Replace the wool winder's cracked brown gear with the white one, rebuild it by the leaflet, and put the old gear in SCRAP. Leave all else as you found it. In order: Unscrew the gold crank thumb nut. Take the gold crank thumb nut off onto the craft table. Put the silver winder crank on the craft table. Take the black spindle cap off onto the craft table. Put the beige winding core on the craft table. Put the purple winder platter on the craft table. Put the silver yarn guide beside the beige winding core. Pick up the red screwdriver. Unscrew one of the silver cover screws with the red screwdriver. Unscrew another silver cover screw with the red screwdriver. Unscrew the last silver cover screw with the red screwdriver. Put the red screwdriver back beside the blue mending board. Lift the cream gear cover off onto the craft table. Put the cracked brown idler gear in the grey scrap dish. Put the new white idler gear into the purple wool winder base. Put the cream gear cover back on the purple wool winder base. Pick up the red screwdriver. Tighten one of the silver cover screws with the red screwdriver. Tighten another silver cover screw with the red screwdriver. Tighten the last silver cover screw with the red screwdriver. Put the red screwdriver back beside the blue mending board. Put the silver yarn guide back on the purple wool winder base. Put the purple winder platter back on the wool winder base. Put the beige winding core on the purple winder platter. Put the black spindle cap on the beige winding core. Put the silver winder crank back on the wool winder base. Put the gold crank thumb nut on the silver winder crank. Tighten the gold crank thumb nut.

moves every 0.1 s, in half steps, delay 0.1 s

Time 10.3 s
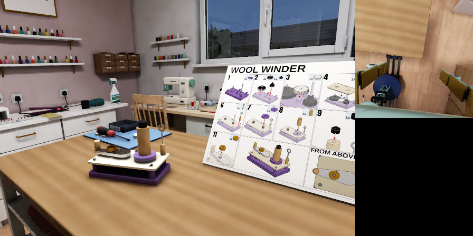C512 R543527253500600500577500436176e467356226

hold
B503500501
B511500504
B523500508
B535500512
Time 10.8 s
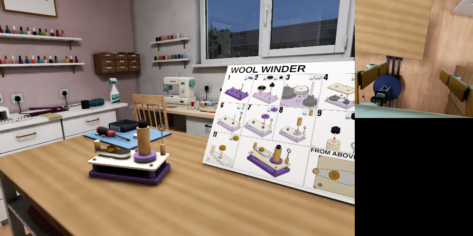C512 R544526256500600500578500437176e467356228

B545499516
B553499519
B559498521
B563497522
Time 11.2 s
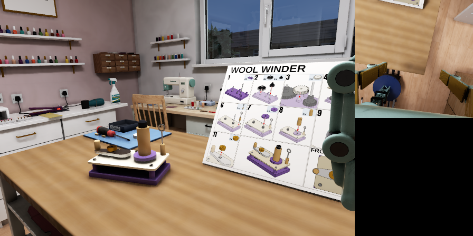C512 R553526280500600500581500441176e477355246

B564496523
B563495522
B560494521
B554494519
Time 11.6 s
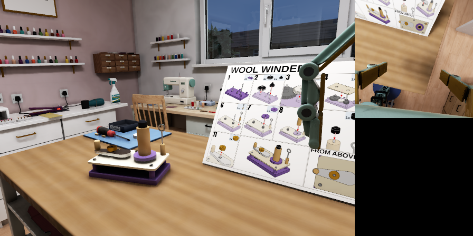C512 R565527312500600500584500446176e491356273

B546494517
B536495514
B526496510
B515497505
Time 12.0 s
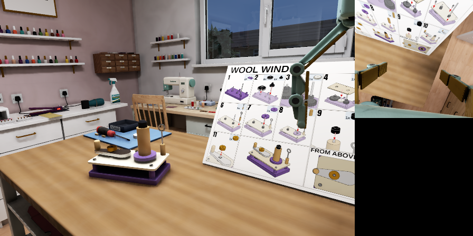C512 R572527334500600499587500450176e501356294

hold
hold
hold
hold
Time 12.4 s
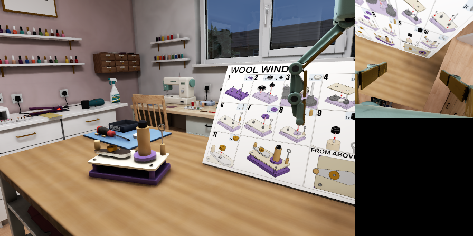C512 R573526336500600500587500451176e503356298

hold
hold
R486484507500508500460
R469468516500520500460
R438458530500538500460
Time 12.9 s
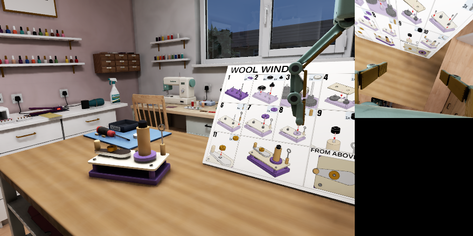C512 R573526337500600500586500449176e502355297

R412460543500554500460
R397464550500562500460
R393468552500564502460
R395476550500564504460
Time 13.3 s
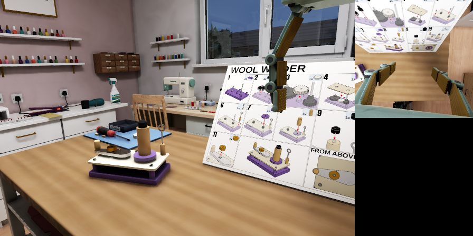C512 R556517345502600500562499422123e488347299

R393480552500564504460
R395482552500564504460
R397486552502562504460
R397488550502562506468
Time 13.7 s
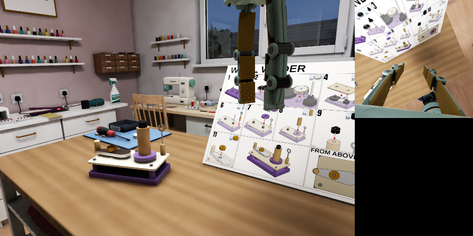C512 R534512356502600499519499402065e473341302

R395490550502562506500
R395494550502564506500
R399498550502562504500
R401498550502560504500
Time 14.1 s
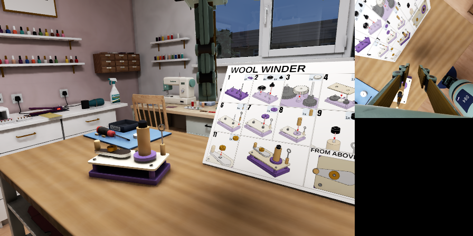C512 R512510367502600499473500404033e461338306

R401502548502560506500
R401506548502560506500
R401510550502560504500
R399516552502562504500
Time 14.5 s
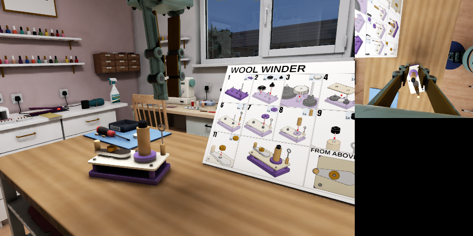C512 R491511377502600499433501425033e450337311

R399524550502562504500
R399536550502560506500
R399546550502560506500
R416560541502552504500
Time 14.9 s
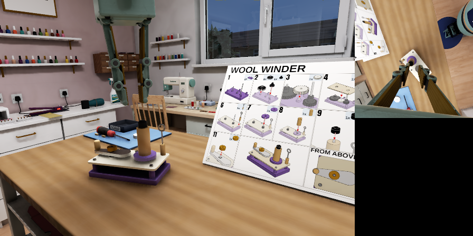C512 R470515387502600499407501462033e441339319

R438570532502538504500
R463564518504522504500
R484550509504510504500
R494528500
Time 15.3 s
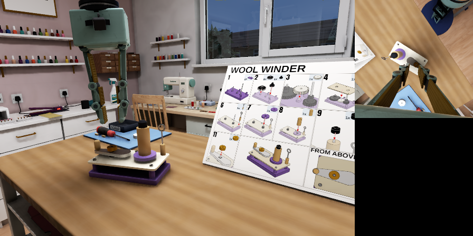C512 R456528394502600499400502491033e437345332

hold
R500502500
hold
hold
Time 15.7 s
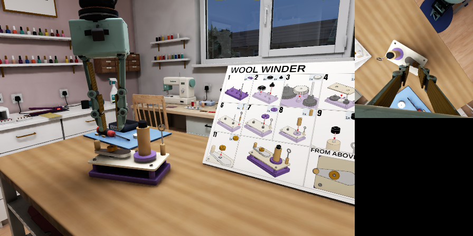C512 R455532394501600500400501493033e438347335

hold
hold
R496522498
R492546496
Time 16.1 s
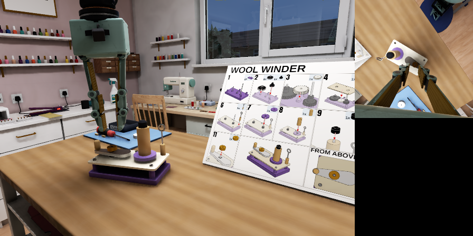C512 R455532394500600500400500492033e438347335

R492562498
R496558498
R500542500
R500526500
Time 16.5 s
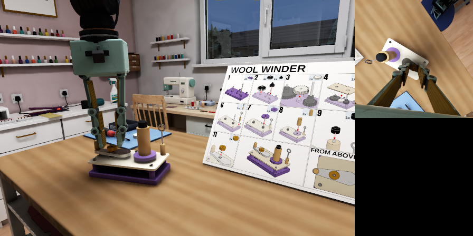C512 R454544394500600500400500492033e440353343

hold
R500502500
hold
R500500500500500500467
hold
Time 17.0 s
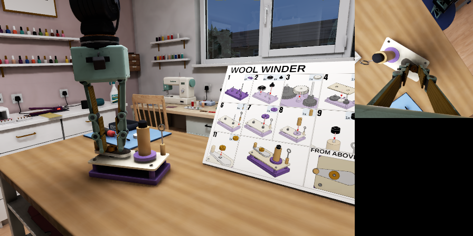C512 R454546394500600500400500492033e441355345

hold
hold
hold
hold
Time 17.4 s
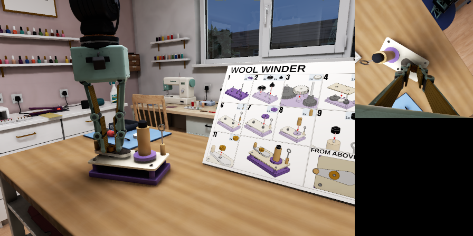C512 R454546394500600500400500492023e441355345

R500500500500466500500
R500500500500432500500
R500500500500416500500
R500500500500416500500
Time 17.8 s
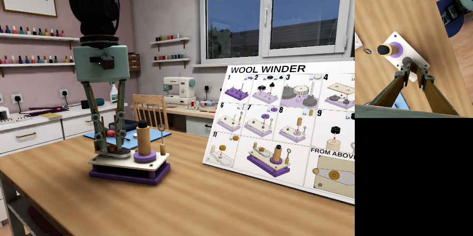C512 R454546394500600500408500462023e441355345

R500500500500418500500
R500500500500418500500
R500500500500418500500
R500500500500418500500
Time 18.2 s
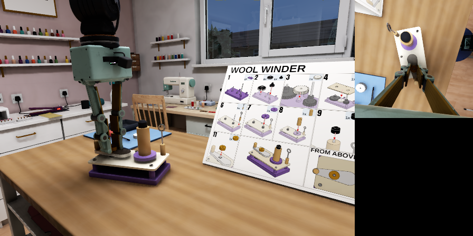C512 R454546394500600500447500415023e441355345

R500500500500416500500
R500500500500416500500
R500500500500418500500
R500500500500418500500
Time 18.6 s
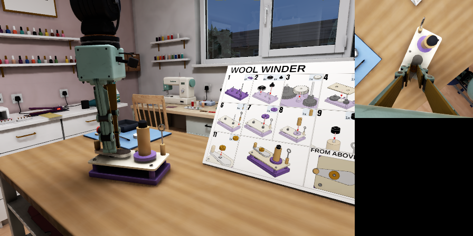C512 R454546394500600500505500400023e441355345

R500500500500418500500
R500500500500418498500
R500500500500418498500
R500500500500418502500
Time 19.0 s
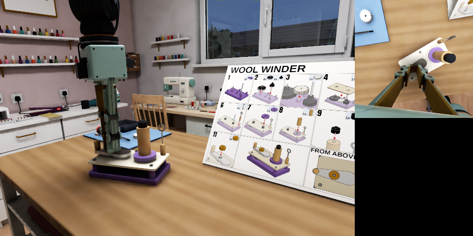C512 R454546394501600500562500421023e440355345

R500500500500418502500
R500500500500416498500
R500500500500416498500
R500500502500418500500
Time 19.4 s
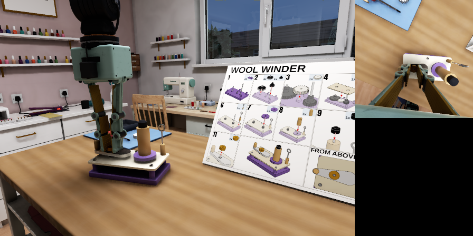C512 R454546394500600500596500471023e441355345

R500500500500418500500
R500500500500418500500
R500500500500418500500
R500500500500418500500
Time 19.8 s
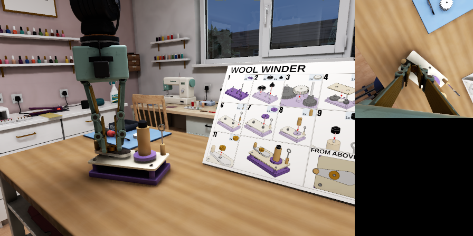C512 R454546394500600500595500531023e441355345

R500500500500416500500
R500500500500418500500
R500500500500418500500
R500500500500418500500
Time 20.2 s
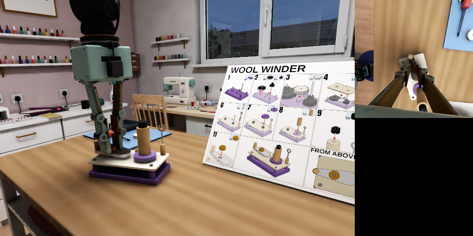C512 R454546394500600500560500580023e441355345

R500500500500416502500
R500500500500418500500
R500500500500418500500
R500500500500418500500
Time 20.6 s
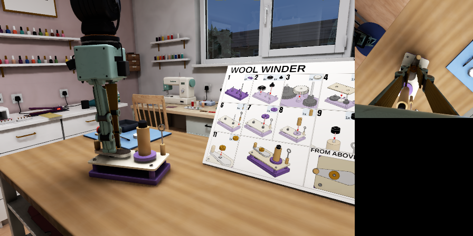C512 R454546394500600500503500600023e441355345

R500500500500416500500
R500500500500416500500
R500500500500418500500
R500500500500418500500
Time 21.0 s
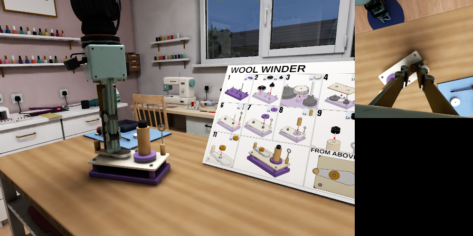C512 R454546394500600500444500583023e441355345

R500500500500418500500
R500500500500430500500
R500500500500460500500
hold
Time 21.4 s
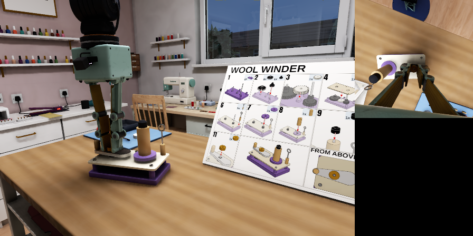C512 R454546394500600500409500542023e441355345

hold
R500500500502502500510
R500500500500502500507
hold
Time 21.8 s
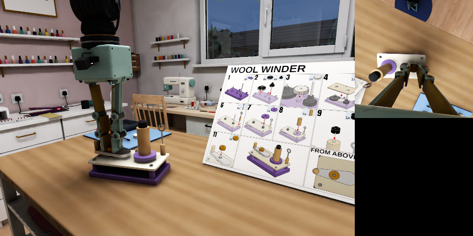C512 R454546394500600500409500542025e441355345

hold
R500500500500502500500
R500500500500526500500
R500500500500558500500
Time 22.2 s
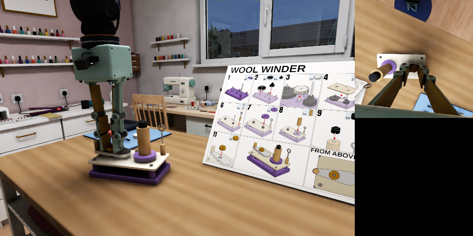C512 R454546394500600500410500544030e441355345

R500500500500578500500
R500500500500582500500
R500500500500582500500
R500500500500582500500
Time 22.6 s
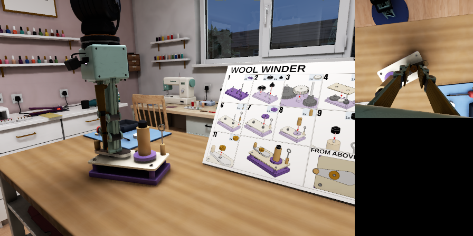C512 R454546394500600500447500585030e441355345

R500500500500580500500
R500500500500580500500
R500500500500582500500
R500500500500582500500
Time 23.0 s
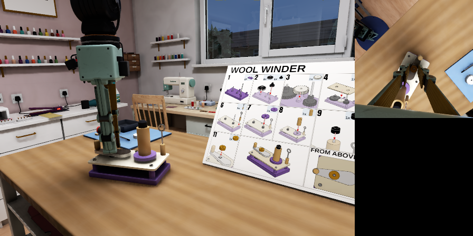C512 R454546394500600500505500600030e441355345

R500500500500580500500
R500500500500580500500
R500500500500582500500
R500500500498582500500
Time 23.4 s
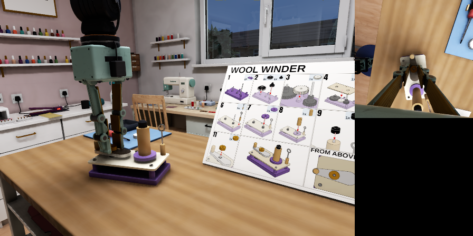C512 R454546394500600500561500580030e441355345

R500500500498580500500
R500500500500580500500
R500500500500582498500
R500500500500582500500
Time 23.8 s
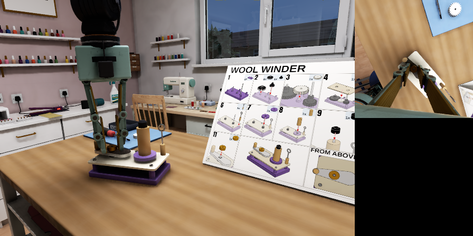C512 R454546394500600500595500531030e441355345

R498500500500582500500
R500500500500582500500
R500500500500580500500
R500500500500580500500
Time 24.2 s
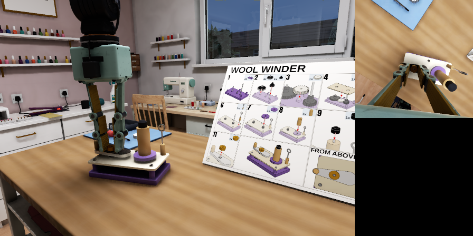C512 R454546394500600500596500471030e441355345

R500500500500582500500
R500500500500582500500
R500500500500580500500
R500500500500580500500
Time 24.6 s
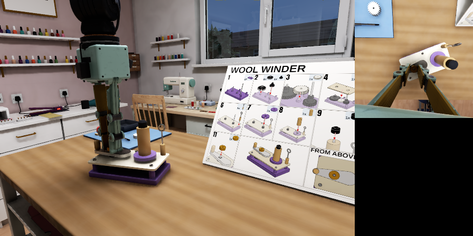C512 R454546394500600500562500422030e441355345

R500500500500582500500
R500500500500582500500
R500500500500580500500
R500500500500580500500
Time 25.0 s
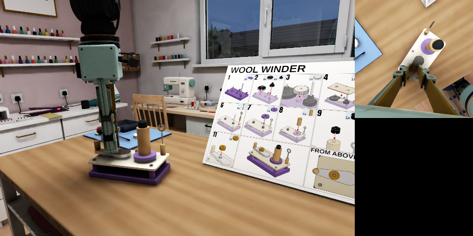C512 R454546394500600500507500400030e441355345

R500500500500580500500
R500500500500582500500
R500500500500582500500
R500500500500580500500
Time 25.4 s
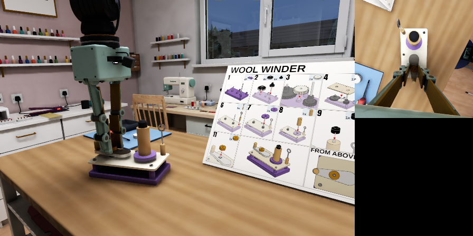C512 R454546394500600500449500414030e441355345

R500500500500580500500
R500500500500582500500
R500500500500566500500
R500500500500534500500
